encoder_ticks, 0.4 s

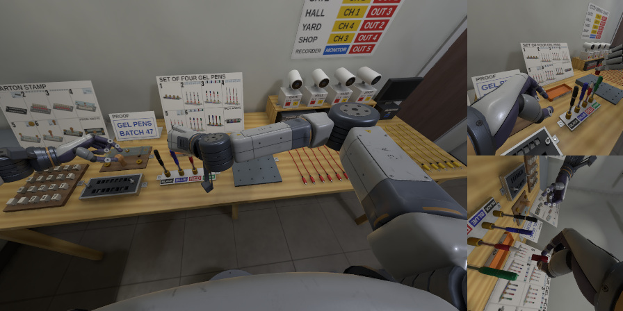R joints 85 19 -94 117 15 -60 18, 536 103 213, 85 -1 -53, 9 99 12, 4, tips 16 32 124, 16 59 125, 7 44 70, -10 40 62, -22 39 57. L joints 104 81 -124 92 -8 40 130, 534 353 173, 3 -73 -68, -92 24 -30, 10, tips 15 -29 124, 15 -64 125, 7 -44 74, -10 -40 66, -21 -39 60. Torso joints 647. Base. Head -7 49. Camera 128 -9 576, 66 -8 -75, -12 -99 0
3015,2269,974,3383,2218,1360,2257,4,16,32,124,16,59,125,7,44,70,-10,40,62,-22,39,57,3235,2974,636,3089,1959,2499,3524,10,15,-29,124,15,-64,125,7,-44,74,-10,-40,66,-21,-39,60,647,0,0,2048,1970,2602

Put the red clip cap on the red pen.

2988,2246,948,3368,2152,1352,2268,0,16,35,123,16,55,124,7,44,71,-10,40,63,-21,39,57,3234,2975,636,3089,1960,2500,3522,10,15,-29,124,15,-64,125,6,-44,73,-10,-40,66,-21,-39,60,647,0,0,2048,1971,2602
